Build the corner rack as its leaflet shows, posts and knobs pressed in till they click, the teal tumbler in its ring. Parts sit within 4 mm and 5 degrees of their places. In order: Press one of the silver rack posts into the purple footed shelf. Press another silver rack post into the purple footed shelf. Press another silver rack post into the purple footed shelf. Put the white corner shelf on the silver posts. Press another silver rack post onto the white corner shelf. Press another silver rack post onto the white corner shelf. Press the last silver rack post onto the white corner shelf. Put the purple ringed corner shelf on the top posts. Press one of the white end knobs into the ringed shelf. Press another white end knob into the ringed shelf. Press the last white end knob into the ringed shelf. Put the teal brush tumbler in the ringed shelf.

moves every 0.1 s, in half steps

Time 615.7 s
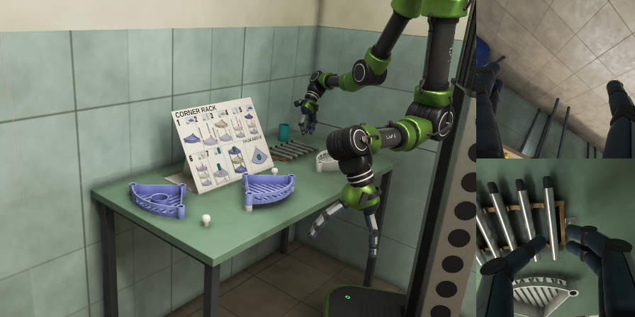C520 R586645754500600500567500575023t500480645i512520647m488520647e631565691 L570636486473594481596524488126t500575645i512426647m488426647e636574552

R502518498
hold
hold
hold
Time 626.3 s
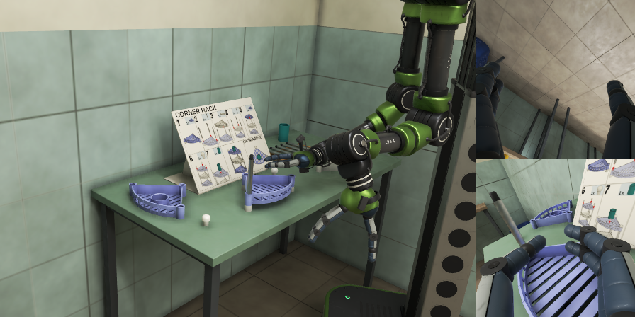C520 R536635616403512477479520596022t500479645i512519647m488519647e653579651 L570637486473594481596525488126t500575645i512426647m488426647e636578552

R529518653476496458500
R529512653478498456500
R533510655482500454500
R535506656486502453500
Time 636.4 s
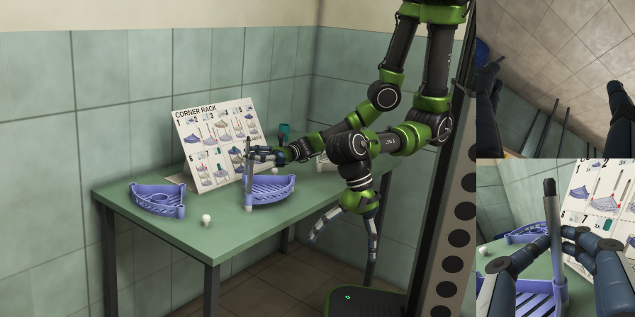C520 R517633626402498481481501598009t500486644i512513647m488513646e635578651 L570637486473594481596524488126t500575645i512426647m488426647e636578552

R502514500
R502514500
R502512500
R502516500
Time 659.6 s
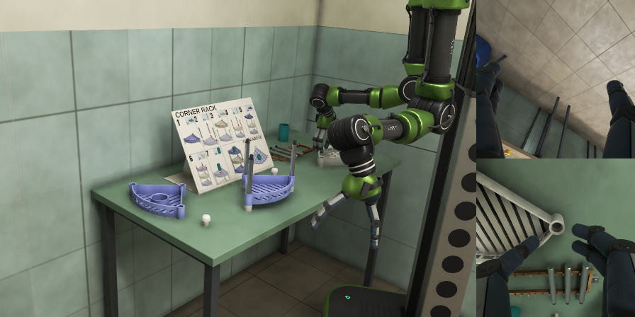C520 R596644697500600500436500423039t500471646i512528647m488528647e659570645 L570629486473594481596524488126t500575645i512426647m488426647e636569552

hold
R502520498
R502540498
R500556498500498500500
R500558498
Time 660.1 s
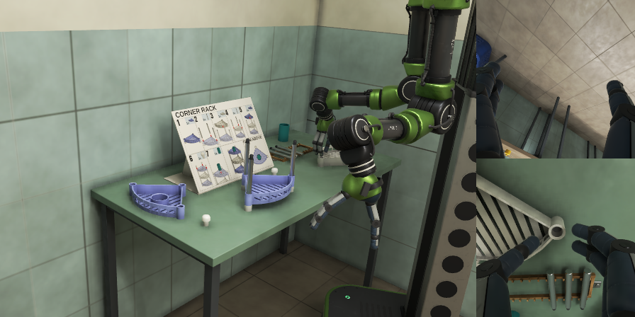C520 R596649697500600500437500423039t500471646i512528647m488528647e658570645 L570629486473594481596525488126t500575645i512426647m488426647e636569552

R500550498
R502540498
R502526500
R502514500
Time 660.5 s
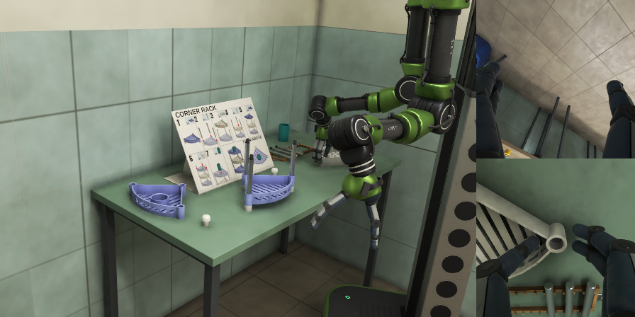C520 R596656697500600500437500422039t500471646i512528647m488528647e656570646 L570629486473594481596525488126t500575645i512426647m488426647e636569552

hold
hold
hold
Rt500504500i500495500m500496500
Rt500505500i500494500m500495500
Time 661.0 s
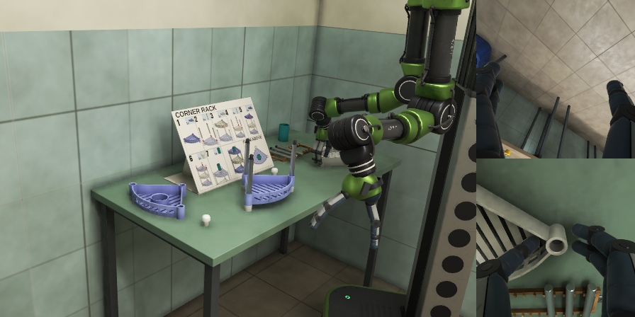C520 R596657697500600500437500422038t500472646i512527647m488527647e656570646 L570629486473594481596525488126t500575645i512426647m488426647e636569552

Rt500505500m500495500
Rt500505500i500494500m500495500
Rt500505500i500494500m500495500
Rt500505500i500494500m500495500
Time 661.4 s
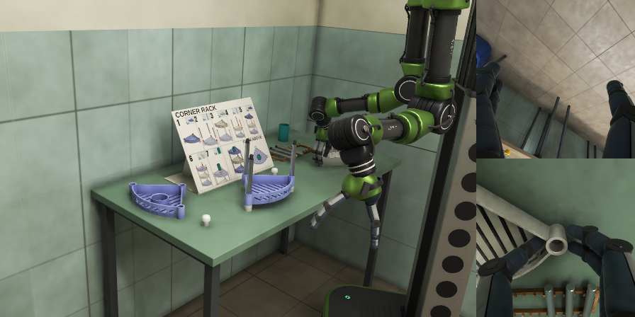C520 R596657697500600500437500422025t500478646i512520647m488521647e656570646 L570629486473594481596525488126t500575645i512426647m488426647e636569552

Rt500505500i500494500m500495500
Rt500505500i500494500m500495500
Rt500501500i500498499m500495500
Rt500501500i500497499m500499500
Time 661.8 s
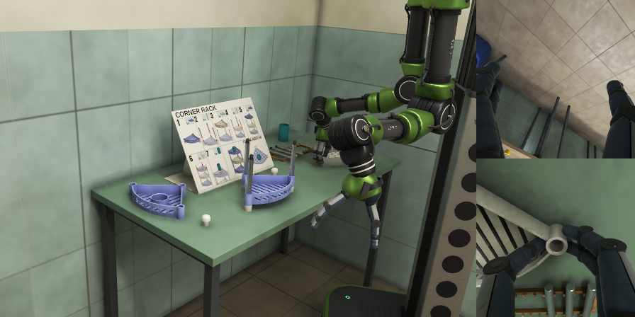C520 R596657697500600500437500422016t500482646i512515647m488516647e656570646 L570629486473594481596525488126t500575645i512426647m488426647e636569552

Rt500510496i500491496m500493497
Rt500520491i500484494m500487494
R502494500
R500470500506502497500m500487495
R494442496510504495500t500517493
R483428488512516499500
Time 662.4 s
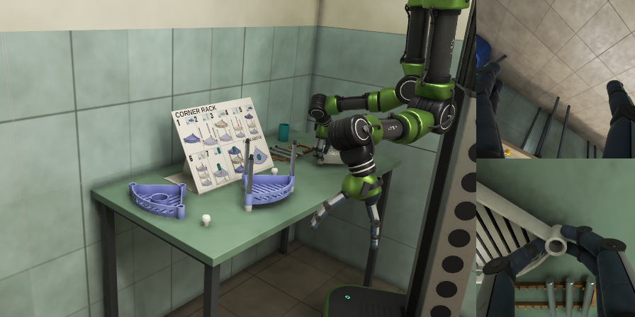C520 R595652697501600503436503423014t500483645i512514646m488515646e657570646 L570628486473594481596524488126t500575645i512426647m488426647e636569552

R470430477511530507500
R461444467511544515500
R456458456510552523500t500520491i500485494m500486495
R459464444512554529500t500523489i500483493m500484494
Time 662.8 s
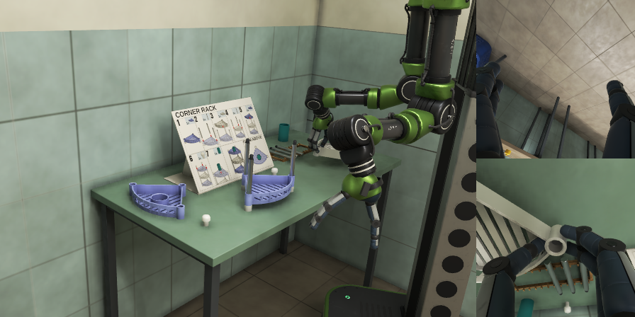C520 R589644692494599510420501440014t500483645i512514646m488515646e657570647 L570629486473594481596524488126t500575645i512426647m488426647e636569552

R465464435513552533500t500525488i500481492m500482493
R480454426513548537500
R493440419513546541500
R501424416508542547500i500482492
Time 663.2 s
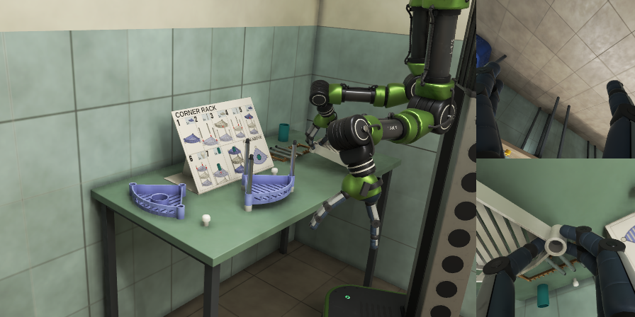C520 R585636680478595521408487462014t500483645i512514646m488515646e664569647 L570629486473594481596524488126t500575645i512426647m488426647e636569552

R505414416504542551500
R505410422496542550500
R498412426488544549500
R492420431480546544500
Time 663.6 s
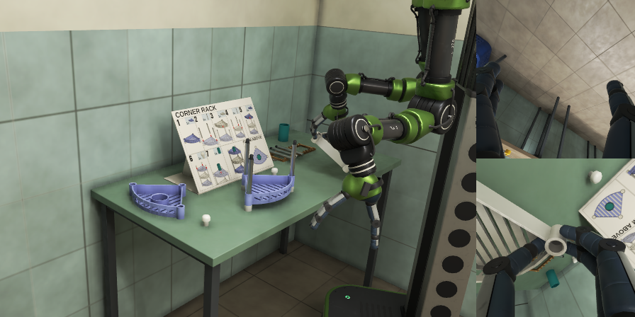C520 R584622668459587528409462484014t500483645i512513646m488515646e676566650 L570628486473594481596525488126t500575645i512426647m488426647e636569552

R486428433474550540500
R479438436471554534500
R475446438468556527500
R471452439464556523500
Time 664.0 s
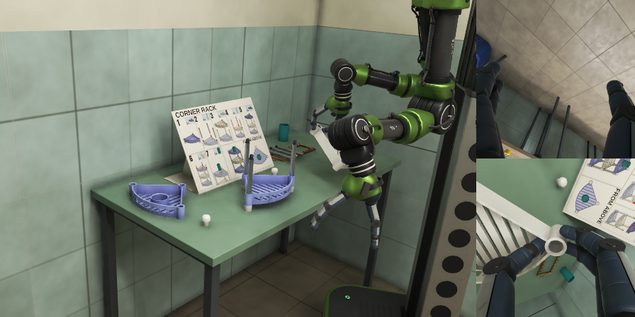C520 R581613658451582529418445517014t500483645i512513646m488515646e679565654 L570628486473594481596525488126t500575645i512426647m488426647e636569552

R469458443462558517500
R471462445461558513500
R470466447461560509500
R470468447461560505500
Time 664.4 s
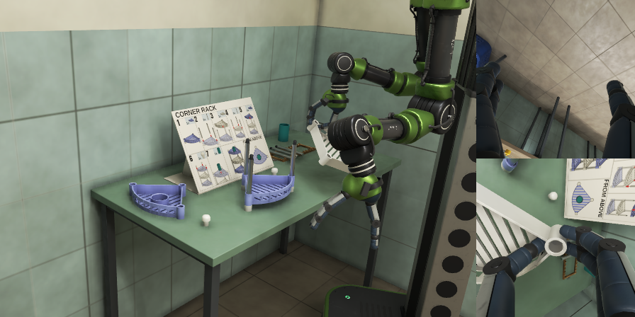C520 R576607650454584527433447552014t500483645i512513646m488515646e675566654 L570629486473594481596525488126t500575645i512426647m488426647e636569552

R472472449462562503500
R474472454464562499500
R476474456464562497500
R477474460466562493500
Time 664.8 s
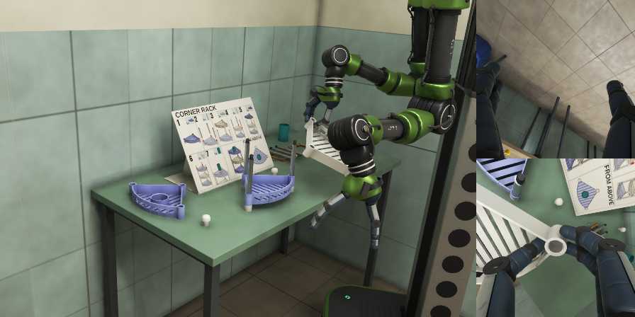C520 R571603642462589525456459580014t500483645i512513646m488515646e668568653 L570629486473594481596525488126t500575645i512426647m488426647e636569552

R477476462466564493500
R479478466469564491500
R480480470469566489500
R480480472471566489500
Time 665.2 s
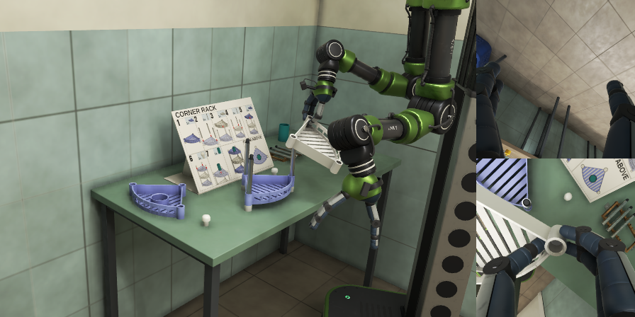C520 R568600637475595521486475596014t500483645i512513646m488515646e662569652 L570629486473594481596525488126t500575645i512426647m488426647e636569552

R482482474473566490500
R480484476475568492500
R480488478475568492500
R480490480475568492500
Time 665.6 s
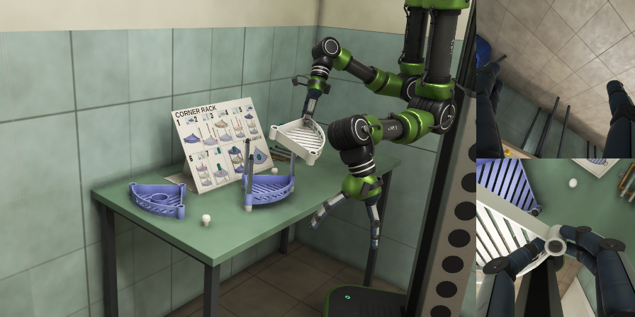C520 R565598633487598515521488597014t500483645i512513646m488515646e657570652 L570629486473594481596524488126t500575645i512426647m488426647e636569552

R478492480475566492500
R475496482474566494500
R473502482474566496500
R471508483476564498500
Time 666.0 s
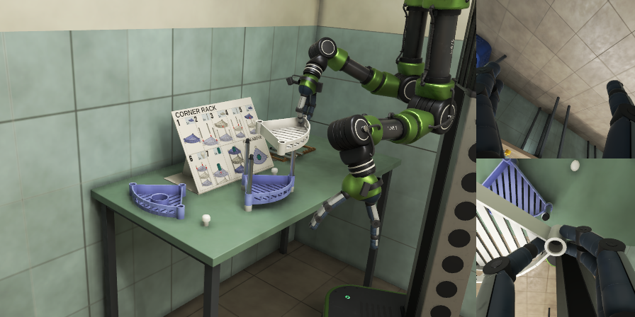C520 R561598630495600505554499584014t500483645i512513646m488515646e654570651 L570629486473594481596524488126t500575645i512426647m488426647e636569552

R471518485478558500500
R475532490482546500500
R483540492486534501500
R490534497492520501500
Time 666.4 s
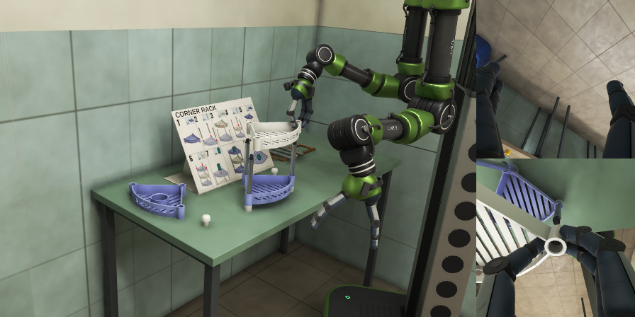C520 R557603628496600497574505568014t500483645i512513646m488515646e655570651 L570629486473594481596524488126t500575645i512426647m488426647e636569552

hold
hold
Rt500525487i500483493
hold
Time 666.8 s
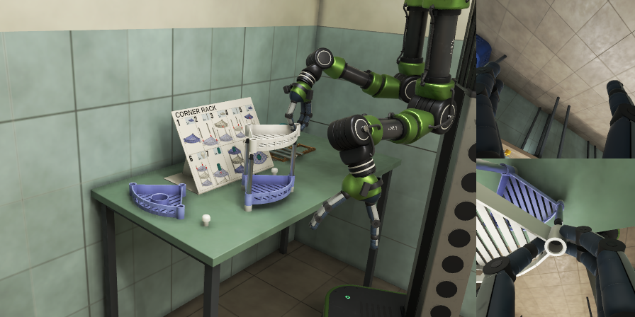C520 R556605628496600496575506565014t500483645i512513646m488515646e655570652 L570629486473594481596524488126t500575645i512426647m488426647e636569552

R504498500
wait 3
R504498500
hold
hold
R502500500498500504500
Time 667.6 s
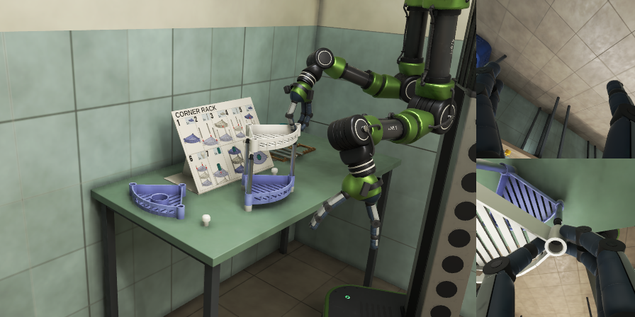C520 R557605628495600496575506566014t500483645i512513646m488515646e656570652 L570629486473594481596524488126t500575645i512426647m488426647e636569552

R502504500
R502508502499502506500
R502512502499502506500
R502514502499502506500
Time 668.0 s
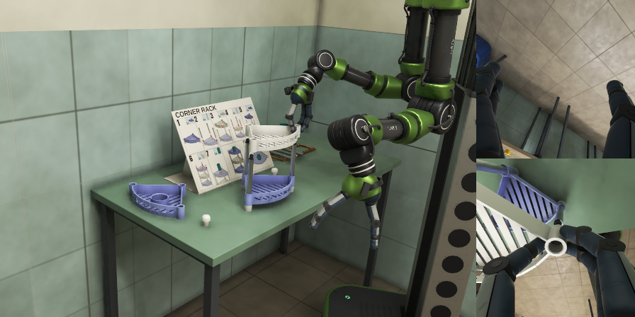C520 R557606628493600496576508565014t500483645i512514646m488515646e657570652 L570629486473594481596524488126t500575645i512426647m488426647e636569552

R502514502499502506500
R502514502
R502514502
R502514500
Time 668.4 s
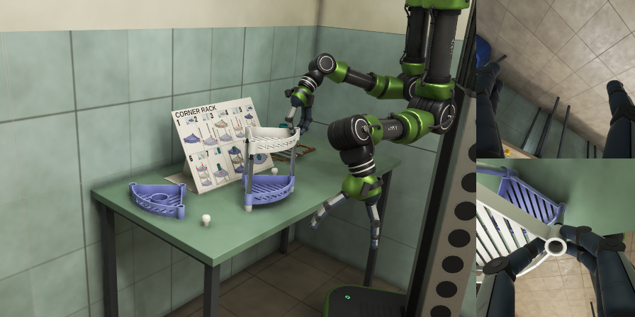C520 R556609628491600496576509564014t500483645i512513646m488515646e659570652 L570629486473594481596524488126t500575645i512426647m488426647e636569552

R502514500
R502514500
R502514500
R502514500
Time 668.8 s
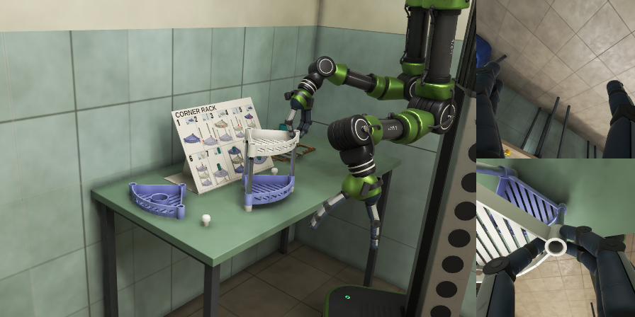C520 R556611628491600496576509564013t500483645i512514646m488515646e659570652 L570629486473594481596524488126t500575645i512426647m488426647e636569552

R502514500
R502514500
R502512500
hold
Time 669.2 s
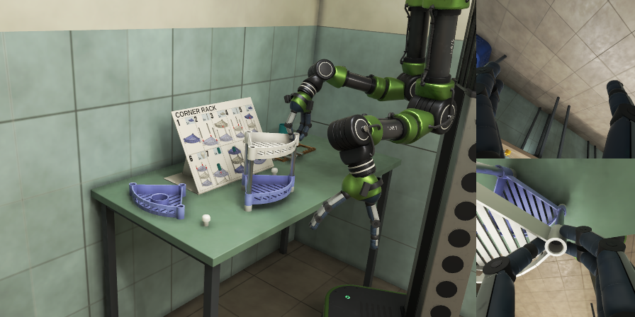C520 R556613628491600496576509564013t500483645i512513646m488515646e660570652 L570629486473594481596524488126t500575645i512426647m488426647e636569552

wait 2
Rt500516493i500490496m500489496
Rt500503499i500498499m500498499
R502500500t500499500i500501500m500501500
R502498500t500498500i500502500m500502500
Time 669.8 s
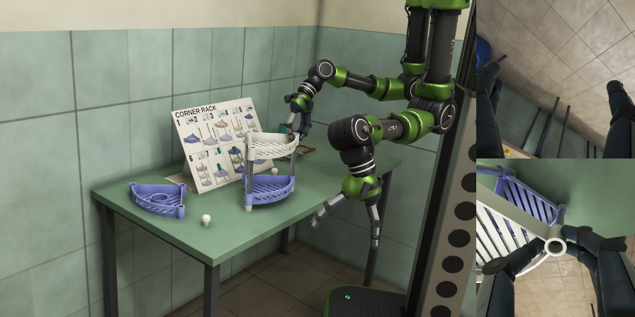C520 R556613628491600496576509564017t500481645i512515646m488516646e660570652 L570629486473594481596525488126t500575645i512426647m488426647e636569552

Rt500497500i500503500m500503500
Rt500494500i500508500m500506500
R502496500t500489500i500514500m500512500
R502490500t500492500i500512500m500510501
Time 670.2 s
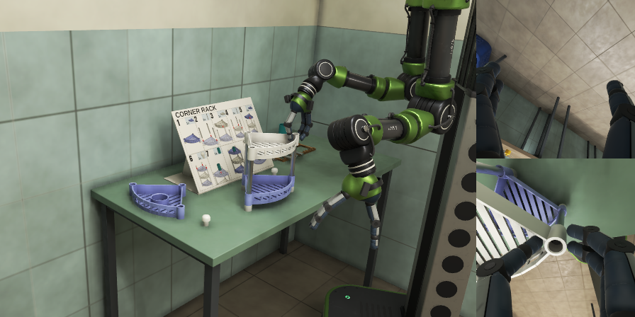C520 R556613628491600496576510564034t500473645i512525646m488524646e660570652 L570629486473594481596524488126t500575645i512426647m488426647e636569552

R502466500i500506500m500506501
R504440504
R502424520
R504426545
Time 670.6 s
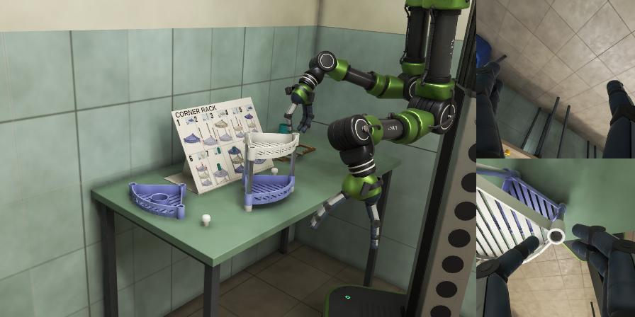C520 R556605629491599496576510564040t500471645i512528646m488528647e659570652 L570629486473594481596525488126t500575645i512426647m488426647e636569552

R507458581500498500500
R508492613
R512526636502496498500
R512544644
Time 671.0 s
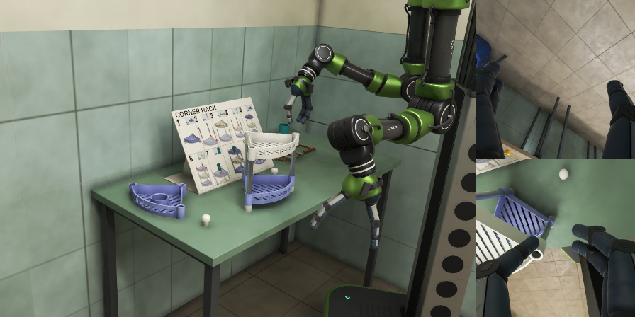C520 R558603646491600496575510565040t500471645i512528646m488528647e659570650 L570629486473594481596525488126t500575645i512426647m488426647e636569552

R512554646502496496500
R510556645504496496500
R510556645504494494500
R510556645504492494500
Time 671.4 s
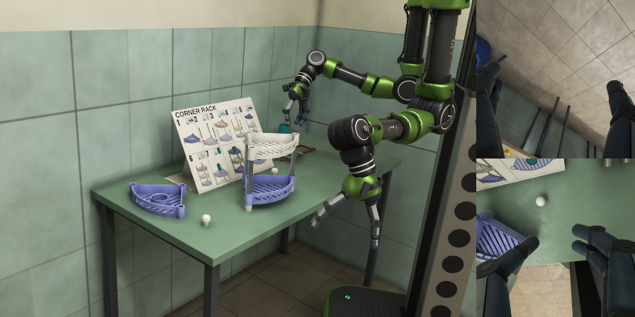C520 R559612669493600497574507567040t500471645i512528646m488528647e655570648 L570629486473594481596525488126t500575645i512426647m488426647e636569552

R512558646504492494500
R512558644504492494500
R512560644504492494500
R512560642504492494500
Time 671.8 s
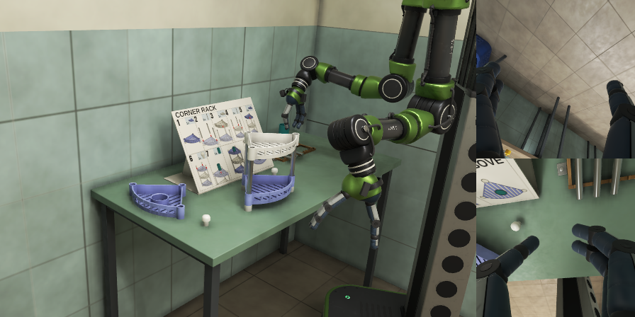C520 R561622692496600498571504571040t500471645i512528646m488528647e645570652 L570629486473594481596525488126t500575645i512426647m488426647e636569552

R512562644504492494500
R512560642504492496500
R512560642
R512562638502496498500
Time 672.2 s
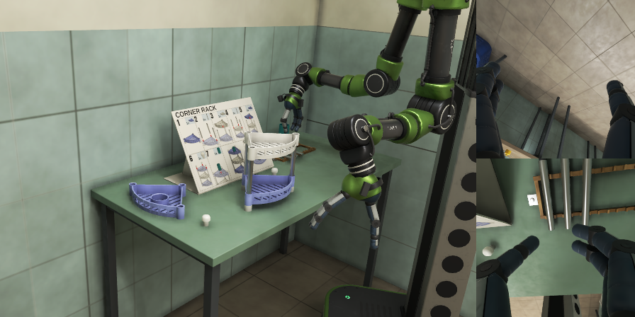C520 R562632714498600499568502574040t500471645i512528646m488528647e635569663 L570628486473594481596525488126t500575645i512426647m488426647e636569552

R511568623
R511572601
R510570569
R509564541
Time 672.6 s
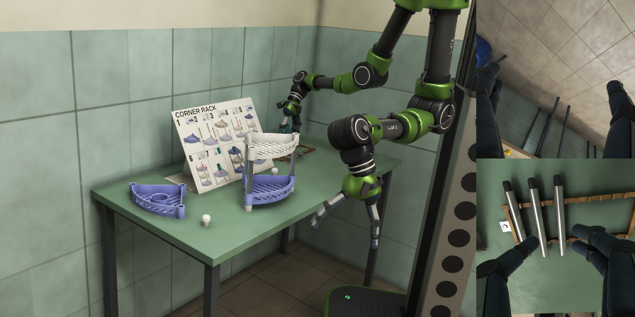C520 R564643730499600499567502574040t500471645i512528646m488528647e628565676 L570628486473594481596525488126t500575645i512426647m488426647e636569552

R506544519
R503524506
R502508500502500500500
hold
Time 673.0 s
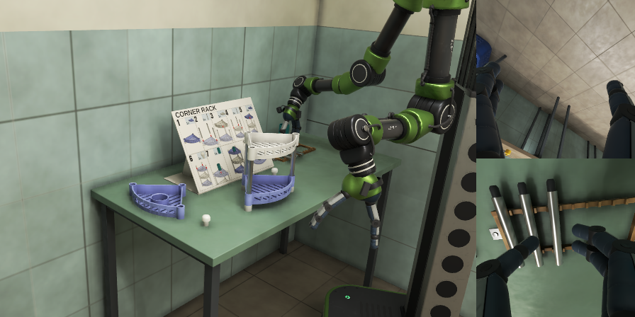C520 R564647731499600499567501574040t500471645i512528646m488528647e626563680 L570628486473594481596525488126t500575645i512426647m488426647e636569552

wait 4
R500498500
hold
hold
R500498498
hold
hold
Rt500505500i500496500m500495500
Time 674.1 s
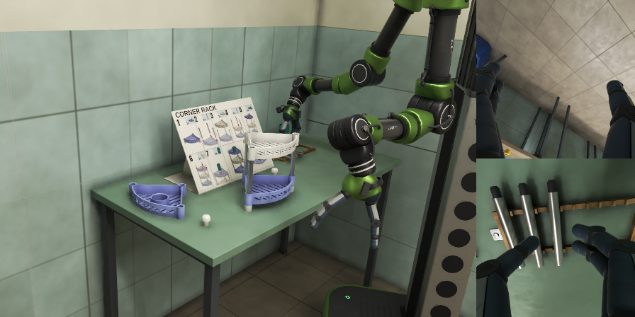C520 R564647731499600500567501574040t500471645i512528646m488528647e626563679 L570628486473594481596525488126t500575645i512426647m488426647e636569552

hold
Ri500496500m500494500
Rt500505500i500496500m500495500
Rt500504500i500496500
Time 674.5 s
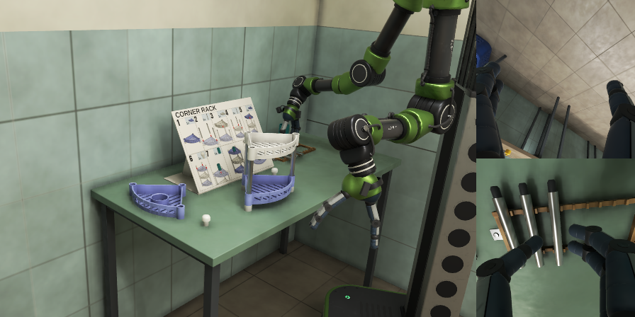C520 R564647731499600500567501574030t500476645i512524646m488522647e626563679 L570628486473594481596525488126t500575645i512426647m488426647e636569552

Ri500496500
Rt500504499m500496499
Rt500501500m500499500
R502510500t500503499i500498499m500497499
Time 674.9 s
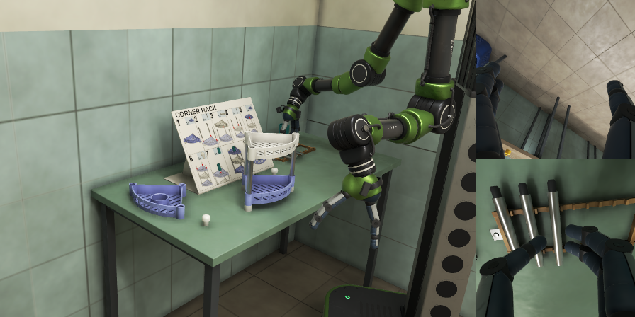C520 R564647731499600500567501574022t500480645i512520646m488518646e626563679 L570628486473594481596524488126t500575645i512426647m488426647e636569552

R502528500t500499500i500499500m500501500
R500544500500500498500
R500550498t500499501
R500546498
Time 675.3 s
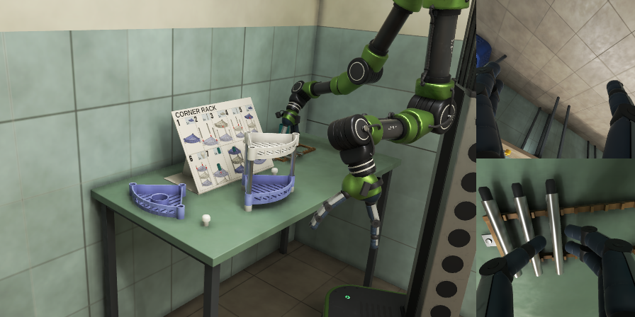C520 R564654731500600499567500574022t500480645i512519646m488519646e624562682 L570628486473594481596525488126t500575645i512426647m488426647e636569552

R500540498502498500500
R502530498
hold
hold
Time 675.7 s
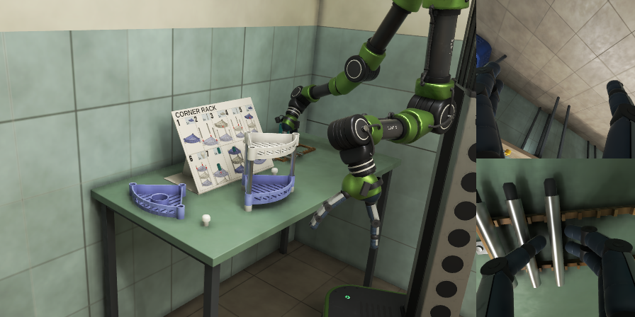C520 R564659731500600500567500574022t500480646i512519646m488519646e622560685 L570628486473594481596525488126t500575645i512426647m488426647e636569552

hold
hold
Rt500504500i500497500m500496500
Rt500505500i500496500
Rt500505500m500496500
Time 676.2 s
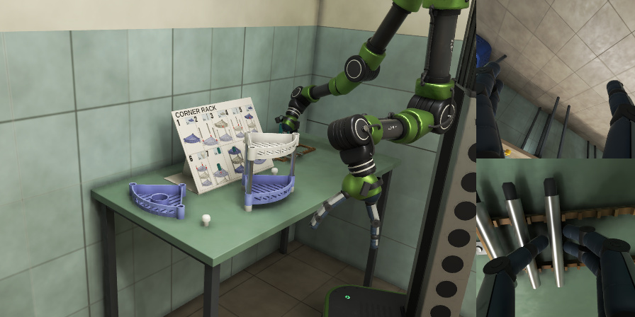C520 R564659731500600500567500575016t500483646i512517646m488516646e621560685 L570628486473594481596524488126t500575645i512426647m488426647e636569552

Rt500505500i500496500m500496500
Rt500505500i500496500m500496500
Rt500500499i500496500m500501500
Rt500506498i500497499m500496499
Rt500515493i500490496m500489496
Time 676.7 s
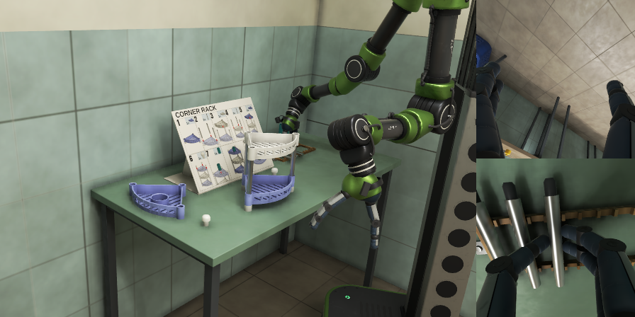C520 R564659731500600500567500575013t500485646i512515647m488515647e622560685 L570628486473594481596525488126t500575645i512426647m488426647e636569552

Rt500524488i500483492m500482492
Rt500524487i500481491m500480491
R500494500
R498468498
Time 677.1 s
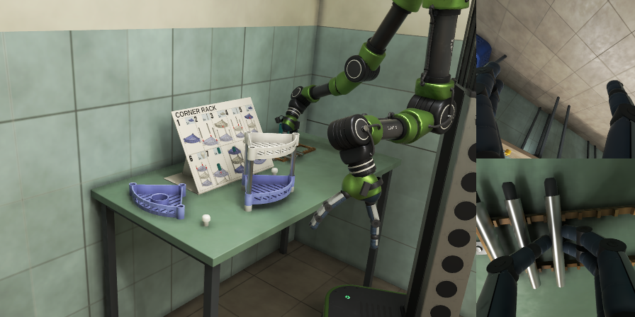C520 R564659731500600500567500575009t500488644i512514646m488514646e622560685 L570628486473594481596524488126t500575645i512426647m488426647e636569552

R497440492500498504500m500480491
R488412471497492512500
R481398444494486520500
R473394417493476530500
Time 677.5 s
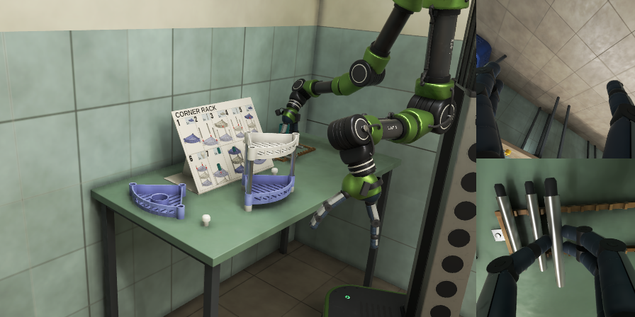C520 R562648728495600499564504576009t500488644i512514646m488514646e626564678 L570628486473594481596524488126t500575645i512426647m488426647e636569552

R467398395493470536500
R464402382495466540500
R464406379494464542500
R462406376496462542500
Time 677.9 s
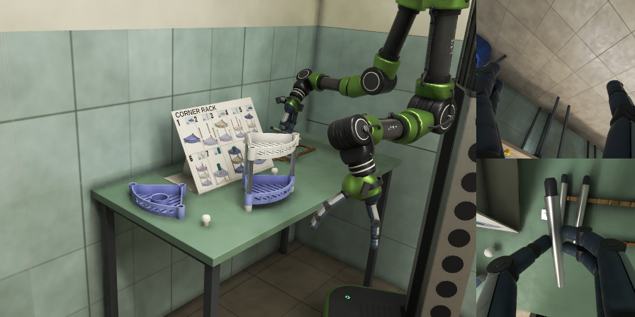C520 R556633712476597495549517586009t500488644i512514646m488514646e634568666 L570628486473594481596524488126t500575645i512426647m488426647e636569552

R465408375498462542500
R463408374499462540500
R463410372499462540500
R461410372499462540500
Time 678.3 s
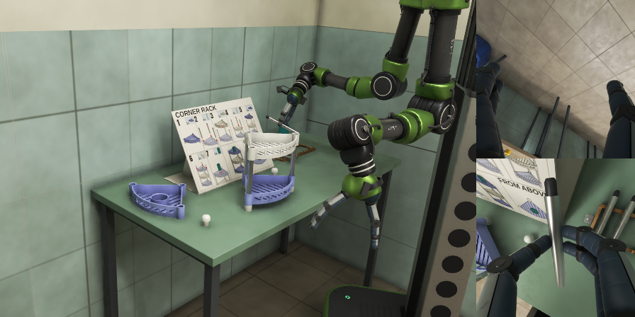C520 R549618692458590488526525593009t500488644i512514646m488514646e641570657 L570628486473594481596524488126t500575645i512426647m488426647e636569552

R461414372501462540500
R461416372498464542500
R461420370496464542500
R461424370494462544500
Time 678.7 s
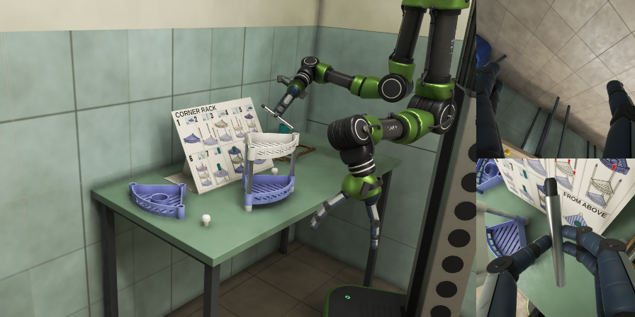C520 R542605672443579478502527596009t500488644i512514646m488514646e645570652 L570629486473594481596524488126t500575645i512426647m488426647e636569552

R461428368494462544500t500522489i500480491
R461430366492462545500
R461436364490462545500
R462440362488460547500
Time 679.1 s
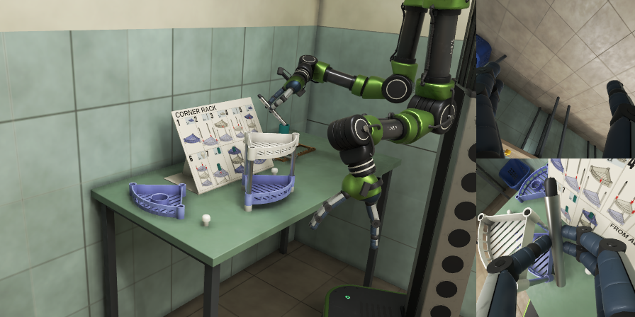C520 R535594651432564464476527593009t500488644i512514646m488514646e647570651 L570629486473594481596524488126t500575645i512426647m488426647e636569552

R460446360488458547500
R458454360488456549500
R456462358486456549500
R456470356486454549500
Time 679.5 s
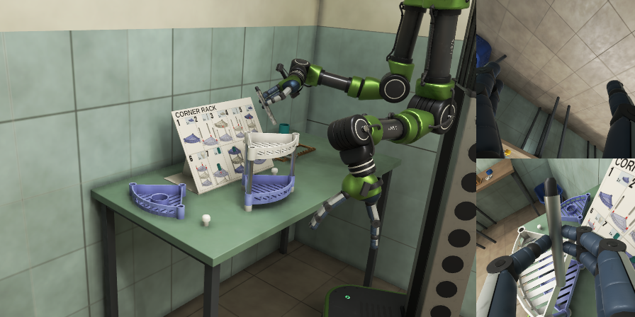C520 R528586629429543444449523583009t500488644i512514646m488514646e642570652 L570629486473594481596524488126t500575645i512426647m488426647e636569552

R456476354484454549500
R458482354484452549500
R462490354482454549500
R468500363482456545500
